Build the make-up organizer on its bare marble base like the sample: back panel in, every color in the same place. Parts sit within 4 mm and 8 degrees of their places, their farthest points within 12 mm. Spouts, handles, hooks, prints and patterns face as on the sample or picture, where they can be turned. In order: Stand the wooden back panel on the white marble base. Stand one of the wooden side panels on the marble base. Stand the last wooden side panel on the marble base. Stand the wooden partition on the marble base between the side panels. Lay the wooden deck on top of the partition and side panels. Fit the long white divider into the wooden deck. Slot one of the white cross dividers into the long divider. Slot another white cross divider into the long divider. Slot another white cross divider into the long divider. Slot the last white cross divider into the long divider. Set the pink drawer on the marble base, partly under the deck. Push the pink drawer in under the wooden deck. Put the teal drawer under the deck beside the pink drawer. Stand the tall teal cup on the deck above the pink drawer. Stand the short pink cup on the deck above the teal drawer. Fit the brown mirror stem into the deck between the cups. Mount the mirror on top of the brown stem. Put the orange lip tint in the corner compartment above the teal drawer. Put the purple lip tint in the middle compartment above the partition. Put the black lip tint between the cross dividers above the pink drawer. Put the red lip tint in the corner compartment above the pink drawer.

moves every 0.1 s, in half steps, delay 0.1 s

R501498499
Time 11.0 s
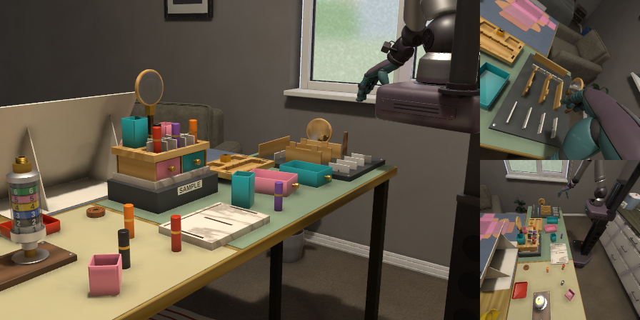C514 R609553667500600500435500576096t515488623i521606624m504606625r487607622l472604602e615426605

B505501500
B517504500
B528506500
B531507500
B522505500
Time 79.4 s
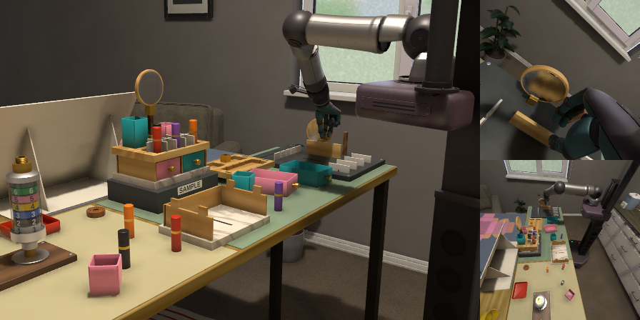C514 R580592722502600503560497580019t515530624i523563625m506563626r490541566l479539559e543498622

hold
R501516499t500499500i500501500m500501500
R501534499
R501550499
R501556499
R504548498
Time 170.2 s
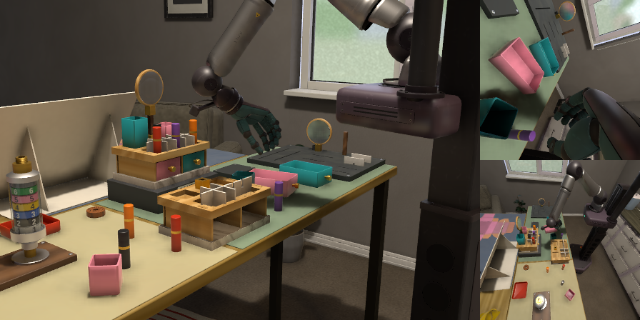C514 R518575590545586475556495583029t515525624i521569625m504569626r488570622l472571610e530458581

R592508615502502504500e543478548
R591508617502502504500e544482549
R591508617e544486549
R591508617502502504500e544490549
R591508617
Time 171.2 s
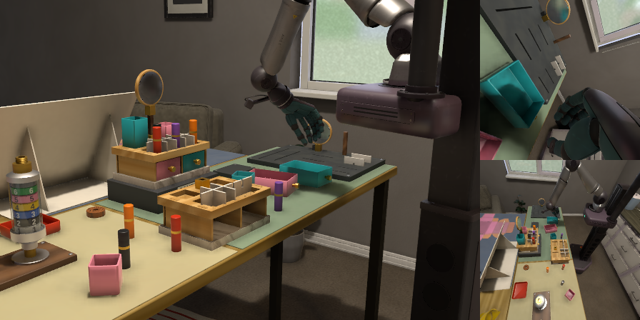C514 R554579638540588474558497582029t515525624i521569625m504569626r488570622l472571610e549453603

R591508617502502504500e546514548
R591508617502500504500
R591510617502500504500
R589510615502502504500
R589514615502502504500
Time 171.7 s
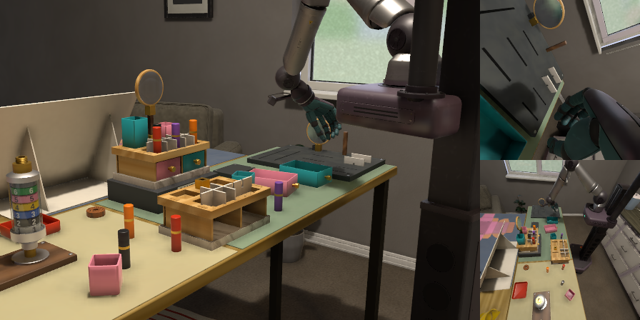C514 R572582662537589474559499581029t515525624i521569625m504569626r488570622l472571610e559456613

R589518615502502504500e553540552
R589526613502500504500
R586534610502500504500
R577548599503500503500
R564560584
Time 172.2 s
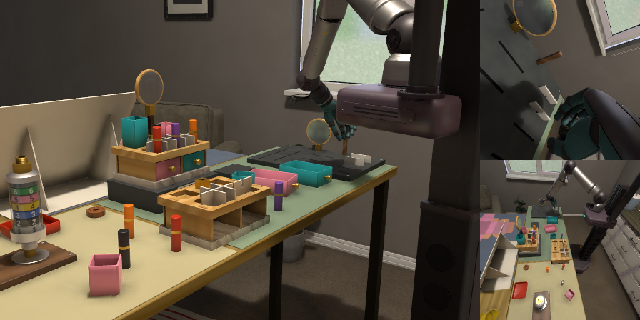C514 R590587685534590474560501580029t515525624i521569625m504569626r488570622l472571610e571465625

R543566556
R525564532
R510544512
R504524501
hold
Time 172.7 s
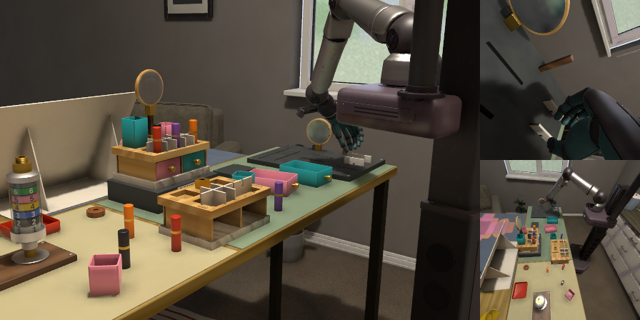C514 R597599695534590474560500580029t515525624i521569625m504569626r488570622l472571610e576479632

hold
hold
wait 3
R497498497
hold
hold
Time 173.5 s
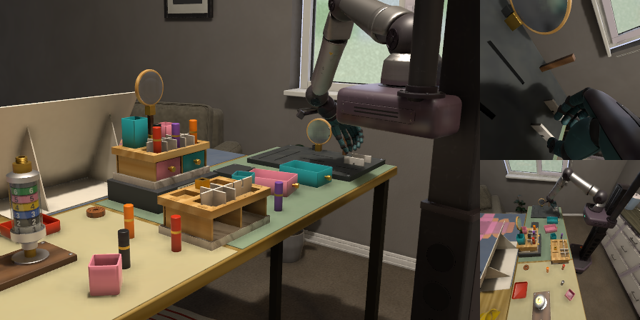C514 R597599695534591475560500580029t515525624i521569625m504569626r488570622l472571610e576480632

R500498497
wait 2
R501518499t500506500i500496500m500494500r500494500l500494500e490518502
R503536497
R501546496i500496500m500494500r500494500l501494500
R500540497t500504500i500496500m500494500r500494500l501494500
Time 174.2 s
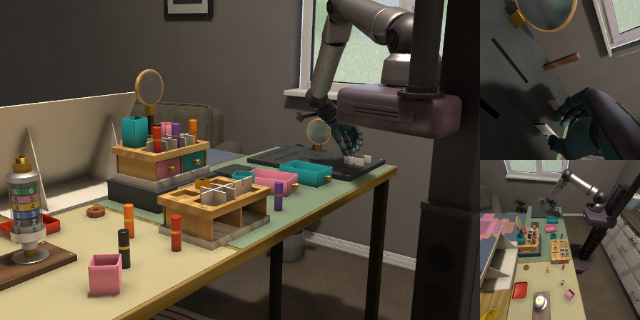C514 R597604695534590475560500580019t515530624i521565625m504563626r488564622l472565610e575484633

R500526497t500504500i500496500m500494500r500494500l500494500
Rt500504500i500496500m500494500r500494500l500494500
Rt500504500i500495500m500494500r500494500l500494500
Rt500504500i500495500m500494500r500494500l500494500
R501498499t500505500i500495500m500494499r500494500l500495500
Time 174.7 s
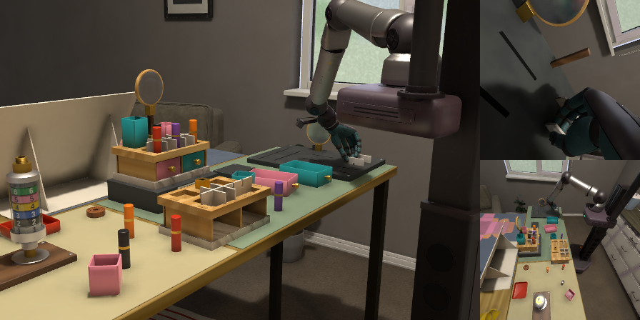C514 R597607695534591475560500580007t515536624i521559625m504555626r488556622l472557610e574487633

Rt500505500i500495500m500499499
Rt499500500i500495500
Rt500502499i500497500m500498499r500497499l500498499
Rt500508497i499497498m500495498l500497500
Rt501515495i499494497m501494498
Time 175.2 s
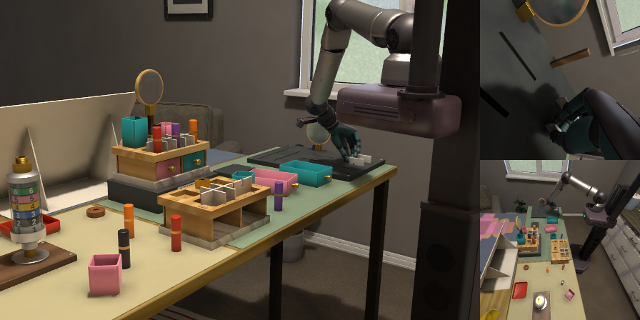C514 R597607695534591475560500580002t515537625i521554626m504554626r488550622l472552609e574487633

Rt502519493i499492496m501493497
R500496497r500498499
R500488497
R501478499
R501466499
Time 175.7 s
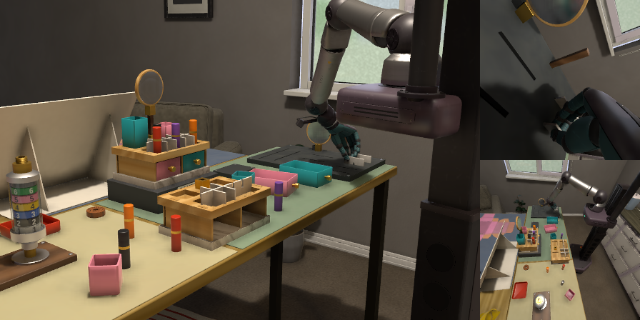C514 R597606695534591475560500580000t515539624i521554625m504553626r487549621l472550610e574486633

R501460499500502500500
R500468500
R500482497
Rt501516494
hold
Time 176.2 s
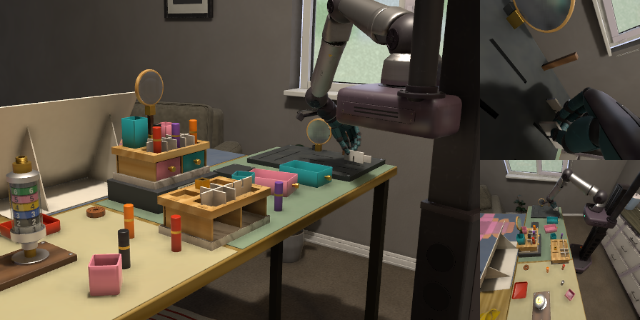C514 R597601695534591475560500580000t516540624i521555625m504553626r488548621l472550610e575481632

hold
R494474492
R486450479
R468430455
R450428427500498500500e467416456
R433436405e454416447
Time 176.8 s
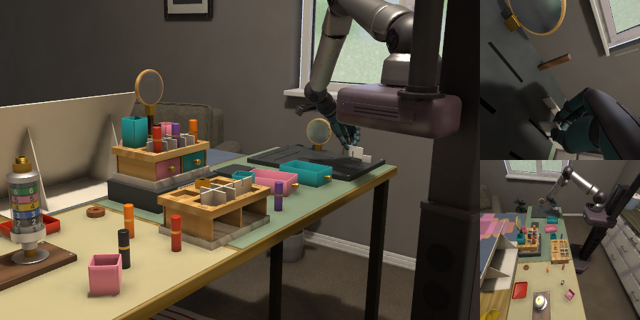C514 R595595692534591475560500580000t516540624i521555625m504553626r488548621l472550610e575475630

R422446393e447424443
R418458386497498500500e448434441
R416466382
R417472380497498500500
R416476379499498499500
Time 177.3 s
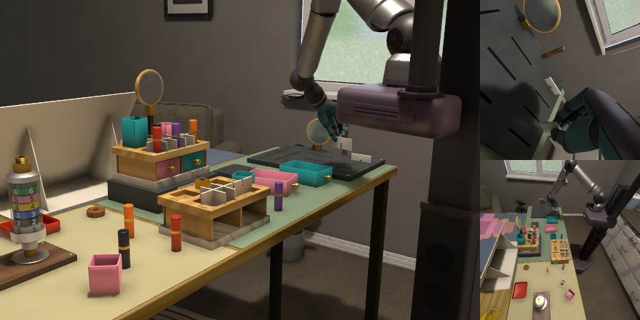C514 R580584671534591475559500581000t516540624i521555625m504553626r488548621l472550610e564459619

R416478379500496500500
R415478380
R416478382e457470441
R417478380499498499500
R415478380
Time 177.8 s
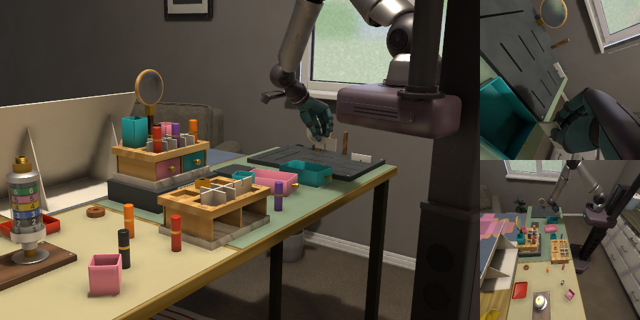C514 R560579644535591476557500582000t516540624i521555625m504553626r488548621l472550610e554450604

R416480379497496500500
R415480380
R417480380t500515494i500490496
R416478382499498499500e461492445
R417478380499498499500
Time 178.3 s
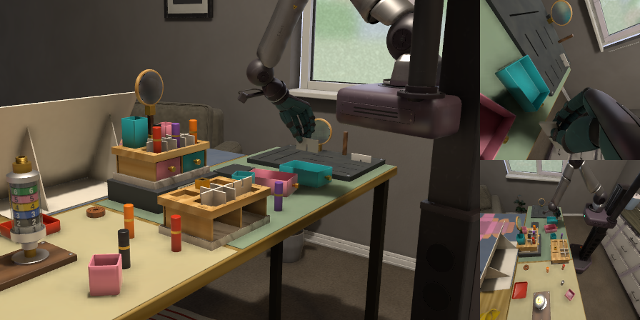C514 R544576622535590476556500583000t516540624i521555625m504553626r488548621l472550610e548448596

R417478380499496499500
R417478380
R417478380
R416480382499498501500
R416480382e460514446
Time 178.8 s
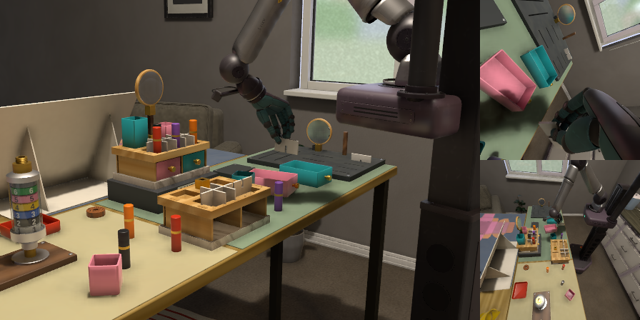C514 R526571598537590477554500584000t516540624i522555625m504553626r488548621l472550610e540447585

R417480380497496500500e458518442
R417482380
R416486379
R416492382500498500500
R417502380
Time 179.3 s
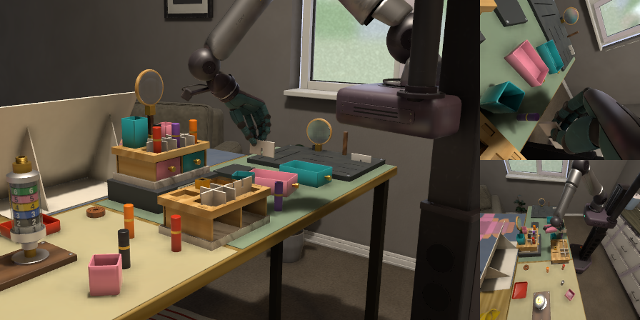C514 R508567573537590477552501585000t516540624i522555625m504553626r487548621l472550610e532451574

R425518390500498500500
R435536402e447570443
R456550432
R474556460
R491542483
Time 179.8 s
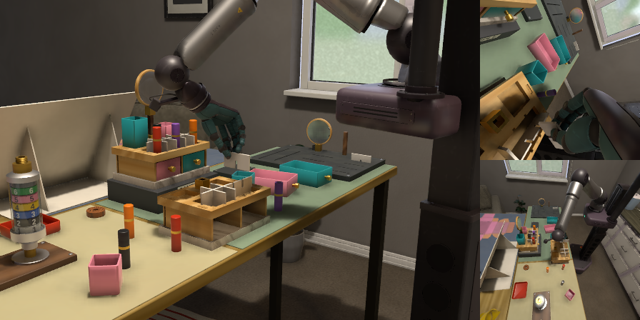C514 R493573551538590477551500586000t516540624i522555625m504553626r488548621l472550610e520466562

hold
Rr501498499
hold
hold
hold
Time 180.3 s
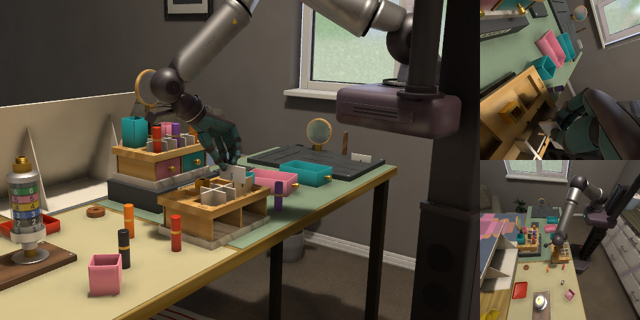C514 R492577550538590477551501586000t516540624i522555625m504553626r488548621l472550610e519468561

hold
R504498501
hold
R504498501
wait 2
R504500501
R503502503
R503506503
R501510501
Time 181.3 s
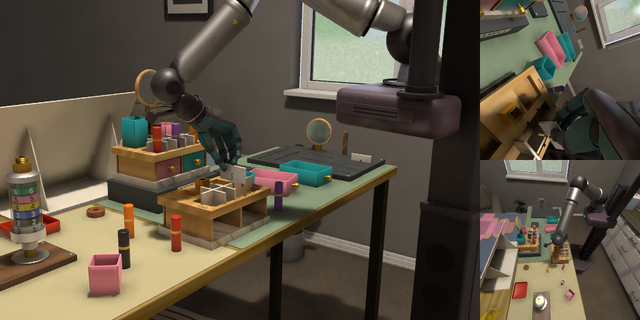C514 R492578550538590477551501586000t516540624i522555625m504553626r488548621l472550610e519468562

R503512500
R503512500
R503510500
R503510500
R503512500
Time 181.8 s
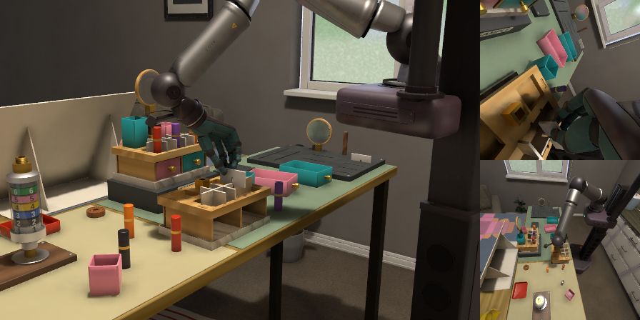C514 R492580551538590477551501586000t516540624i522555625m504553626r488548621l472550610e518470562

R503512500
R503512500
R503512500500500500500
R503510500
hold
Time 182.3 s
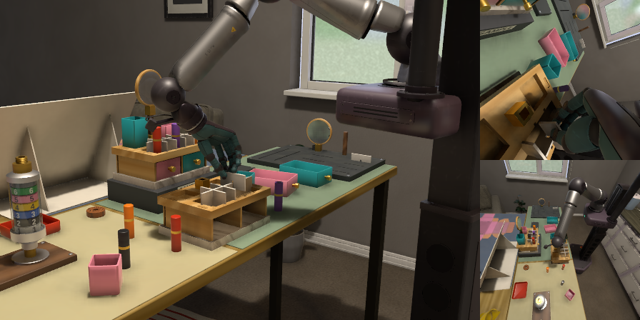C514 R492583551538590477551501586000t516540624i522555625m504553626r488547620l472550610e518472562

hold
R504502498
Rt501515495
hold
hold
R504498498500498503500
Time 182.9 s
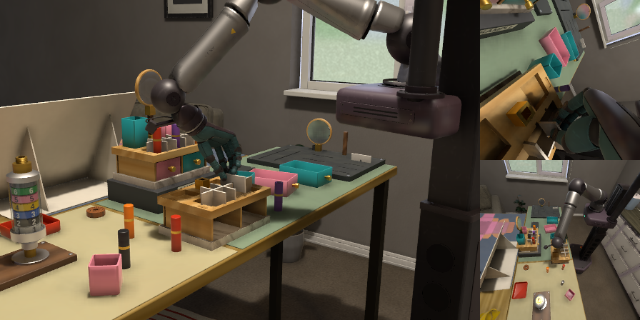C514 R492583551538590477551500586000t516540624i522555625m504553626r488547620l472550610e517472562

R503498497503498506500
R503500497
R503502497
R504504498
R503506500
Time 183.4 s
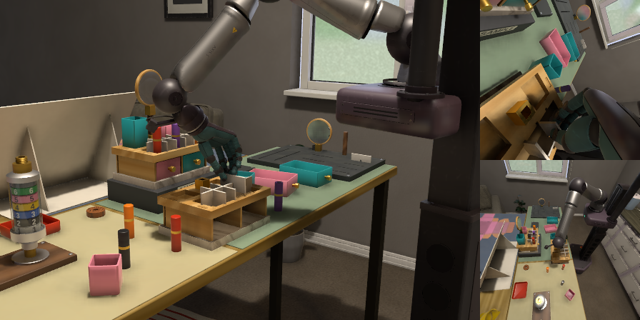C514 R492584550536591478550500586000t516540624i522555625m504553626r488547620l472550610e517472561

R503506500
R503506500
R503506500
R503508500
R503508500
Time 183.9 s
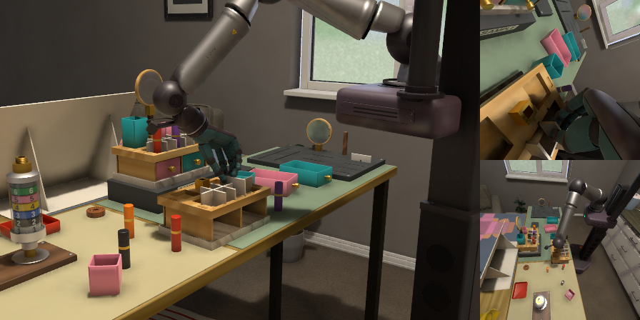C514 R492585550536591478550501586000t516540624i522555625m504553626r488547620l472550610e517473561

R503508500
R503508500
R503510500
R503512500
R503512500
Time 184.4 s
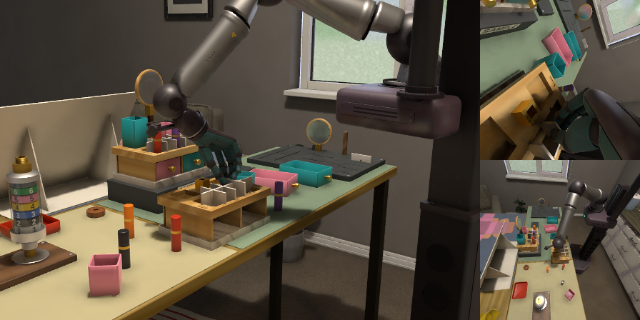C514 R492587550536591478550501586000t516540624i522555625m504553626r488547620l472550610e517474561

R504512498
R504512498
hold
hold
R503498500
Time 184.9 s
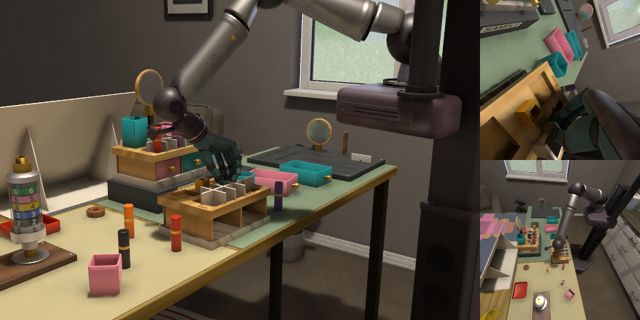C514 R492588550536591478550500586000t516539624i522554625m504552625r488546620l472550610e516475561

hold
hold
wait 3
R503498500499500499500t500508497i499495498m500497499r499500500
R503498500497500497500t500501500i500499500m500499500r499500500
R503500503494500492500t500498500i500502500m500502500r500502500l500502500
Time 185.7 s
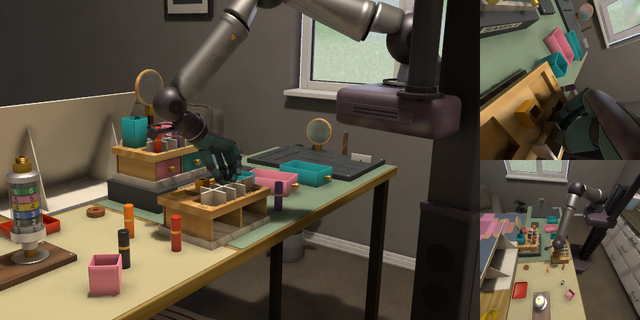C514 R492588550536590478550501586000t516539624i522555625m504553626r488547620l472550610e516475561

R502500504491500486500t500496500i500504500m500504500r501505500l500504500
R499498504491500483500t500495499i500506499m500508499r501508500l500512501
R499494504491500483500t499495500i500505500r500509501l500511500
R499492504t499497500i500502500m500504500r499509501l500507500
R497488503t499499500r499506501l501503499
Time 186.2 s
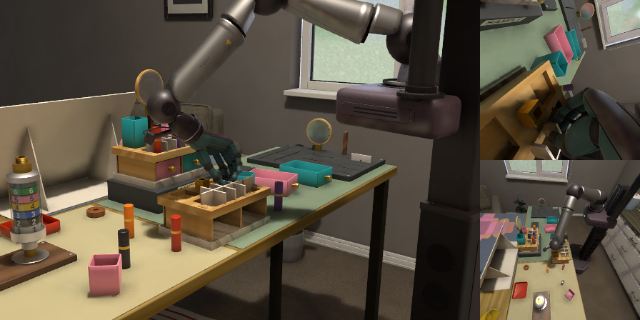C514 R492588551544586474550501586011t516534624i522561625m504560625r488554620l472560610e515479563

Ri499499500
hold
Rr500501500
hold
hold
R503490500t500492500i500509500m500508499r500509500l500509500
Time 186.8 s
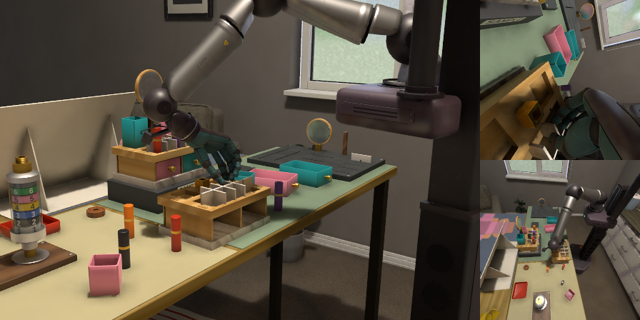C514 R491586551546584472550501586013t515533624i521560625m504561626r487561621l473563609e515480563

R504480501
R507462504t500493500m500507500
R515450514
R531444537
R549446565e535432538
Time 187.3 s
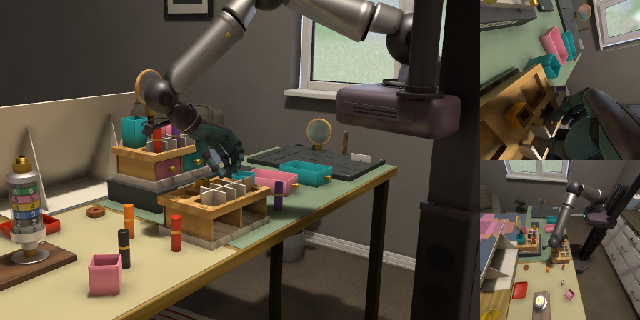C514 R493579553546584472550501586029t515525624i521569625m504569625r487570621l473572609e518473566

R566456588500502500500e542430549
R579470603501502501500e547432555
R585484608e549442559
R588492614501502501500e548452558
R588500614501502501500
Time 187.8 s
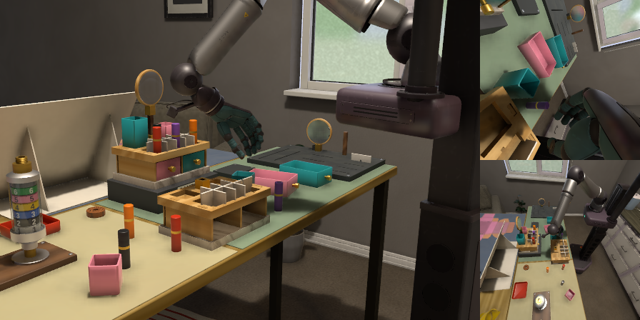C514 R506574571545585472551501586030t515525624i521569625m504569625r487570621l473572609e525462574

R588504614503504503500
R588506614
R588506614503504503500
R588508614e544478546
R588508614503502503500e543482545
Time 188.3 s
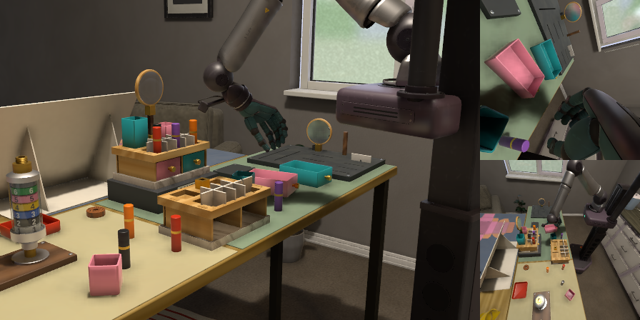C514 R525575597543586472554501584030t515525624i521569625m504569625r487570621l473572609e537454588

R588508614503502503500e543484542
R588508614503502503500e543488545
R589508613503502503500e543492545
R588508614503502503500e544496546
R588508614503502503500e544498546
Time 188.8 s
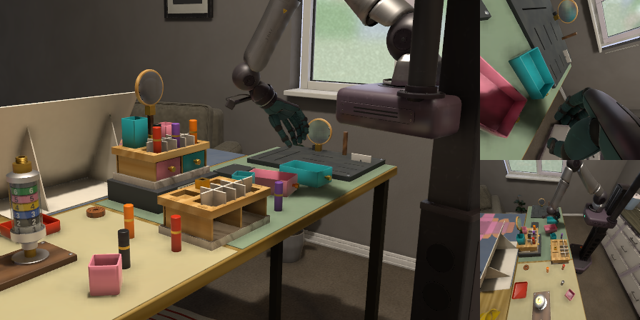C514 R540577618541587473555501584030t515525624i521569625m504569625r487570621l473572609e544452596

R588508614503502503500e544502546
R588508614503502503500e541506546
R589508613503504503500e541510546
R588508614
R587508613503502503500
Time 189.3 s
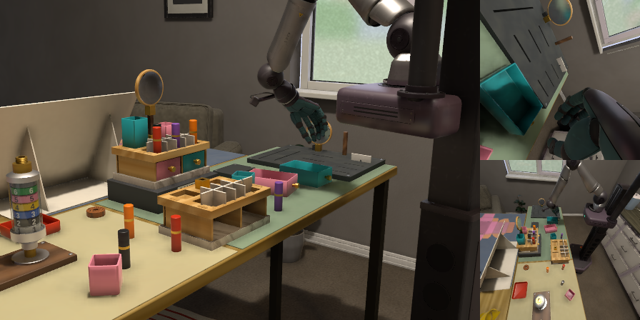C514 R558579642539588473556501583030t515525624i521569625m504569625r487570621l473572609e553452605

R588508614503502503500
R588510611503502503500
R588508614503502503500
R586510613503502503500e547530546
R588510614503502503500e547536546
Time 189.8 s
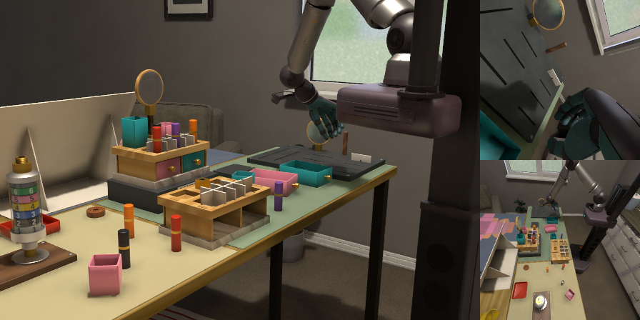C514 R575581665537589473558501582030t515525624i521569625m504569625r487570621l473572609e563456616

R587510613503504503500e548540545
R587514613
R588518611503502503500
R586526610503502503500
R582534606
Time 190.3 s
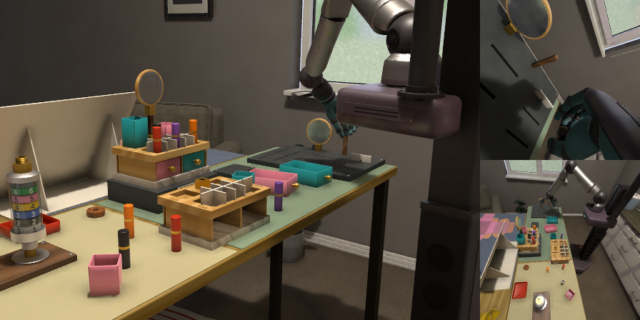C514 R594585691534590473560501580030t515525624i521569625m504569625r487570621l473572609e577467628

R573548595504502501500
R561560578
R542566552
R522562529e505570518
R509542511
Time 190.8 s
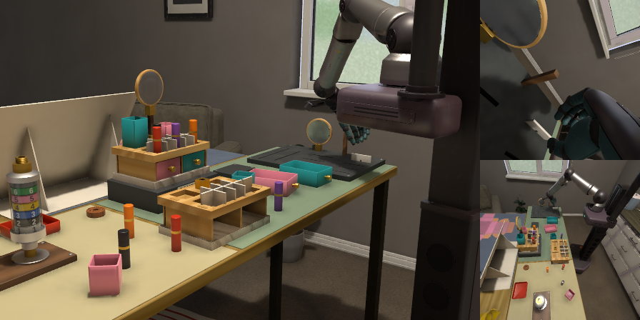C514 R606597706534591474560501580030t515525624i521569625m504569625r487570621l473572609e585484635

R501522501
hold
hold
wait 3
R498498496
hold
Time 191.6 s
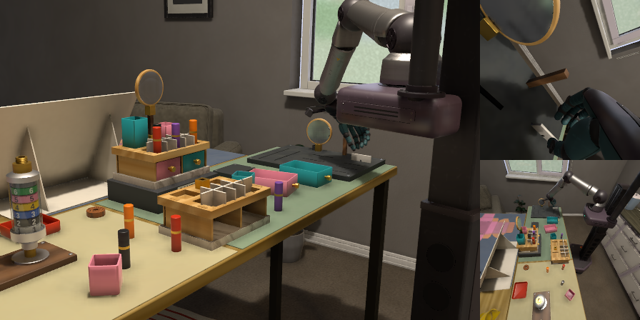C514 R606600707534591475560500580030t515525624i521569625m504569625r487570621l473572609e584487636

hold
hold
hold
R499516499t500505500i500496500m500495500r500496500l500495500
R499534499
R497544497500498500500t500505500i500496500m500495500r500496500l500495500
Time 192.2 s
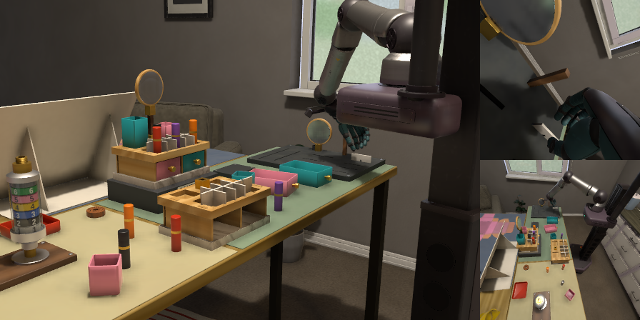C514 R606602707534591475560500580023t515528624i521566625m504566625r487567621l473568609e583489636

R500540497t500504500i500496500m500495500r500496500l500495500
R500526497t500503500i500496500m500495500r500496500l500495500
Rt500503500i500496500m500495500r500496500l500495500
Rt500504500i500496500m500495500r500496500l500495500
Rt500504500i500496500m500495500r500496500l500495500
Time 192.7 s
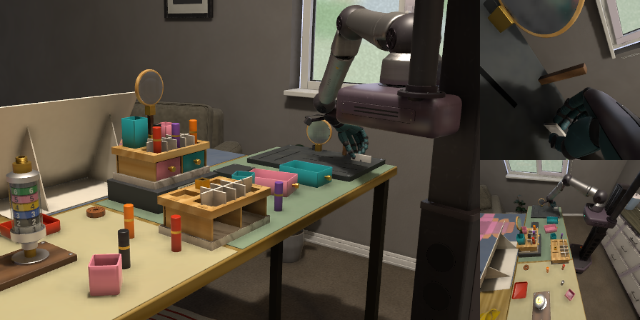C514 R606607707534591475560500580012t515533624i521561625m504558626r487561621l473561609e583493637

Rt500504500i500496500m500495500r500496500l500495500
Rt500504500i500495500m500494500r500496500l500495500
R500498497t500504500i500495500r500496500l500495500
Rt500504500i500495500m500500499r500496500l500497500
Rt500501500i500496500m500498499r500495500l500498500
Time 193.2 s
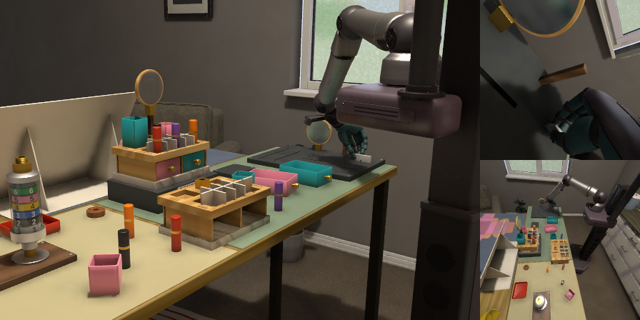C514 R606607707534591475560500580002t515537625i521555626m504554627r487555621l472554609e583493637

Rt500507498i500497499m500495498r500493500l500497500
Rt501513495i500494497m501493498
R500498497t502517493i499492496m501492497
R500488497r501498499
R500478497t501517493i499491496m500492496r501497499l500499500
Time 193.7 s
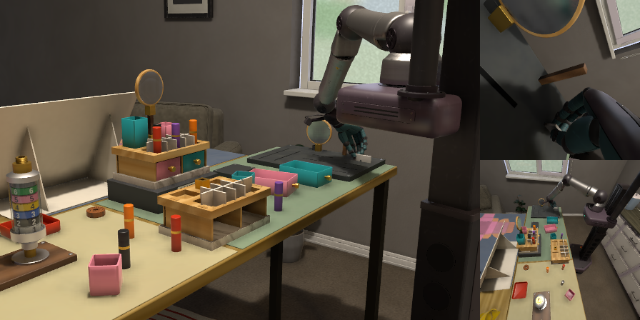C514 R606607707534591475559500580000t515539624i521554625m504553626r487549622l472550609e583493637

R500464497t501517494
R499458499i500491497r500498499
R499466499
hold
R501492499
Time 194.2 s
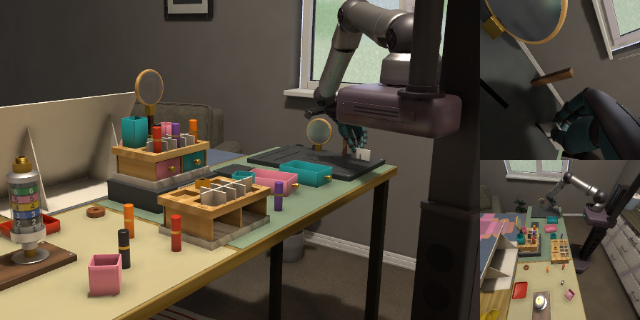C514 R605601707534591475559500580000t516540624i521555626m503553626r488547621l472549609e584488636

hold
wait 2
R495474490
R488452481
R470432456e476422475
R452430431e462410465
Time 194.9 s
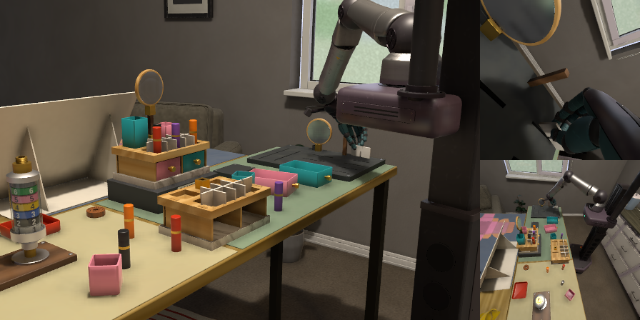C514 R604596705534591475560500580000t516540624i521555626m503553626r488547621l472549609e583481634

R437438409500498500500e452406455
R425448395e447414451
R421458388e447422448
R419466384499498501500t501516494i499489496m501493497e446432447
R418472383
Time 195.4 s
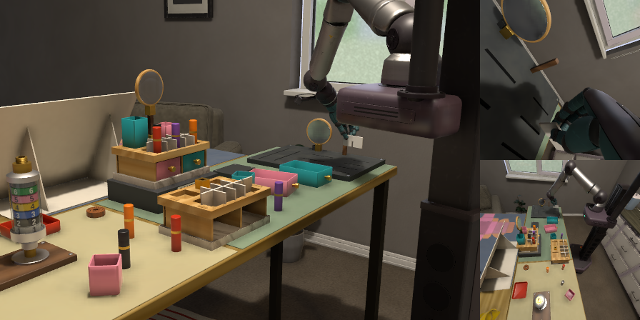C514 R591585686534591476559500581000t516540624i521554626m503553626r488547621l472549609e572463624

R418476383500498500500
R418478383499498499500
R418480383499498499500
R419480381
R419480381500496500500e455466445
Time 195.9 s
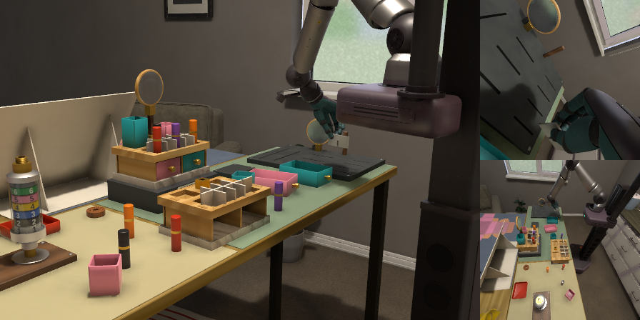C514 R575581665534591476557500582000t516540624i521554626m504553626r488547621l472549609e564455615

R418478383e455468442
R418480383e457472444
R418480383497498500500e463476446
R419480384497498500500e464480448
R419480384
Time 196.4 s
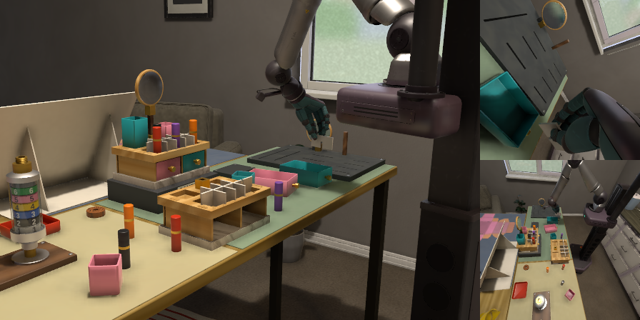C514 R558577641535591477556499583000t516540624i521554626m504553626r488547621l472549609e555449604

R419480384500498500500
R419480384500498500500
R420480383500496500500
R420480383
R419480384
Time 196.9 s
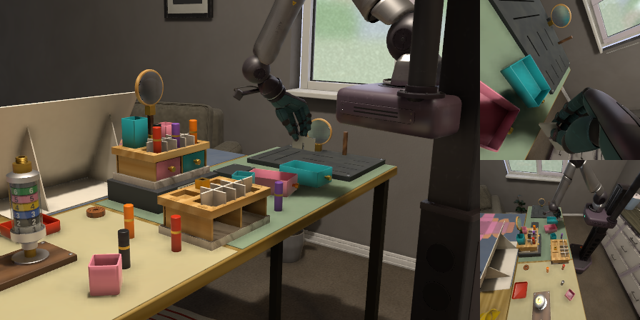C514 R539573615535591478554499584000t516540624i521554626m504553626r488547621l472549609e546446591

R419480384499498501500e463502449
R419480384e461506448
R420480383497498500500
R420482383499496499500
R420484383t500515494i499489495
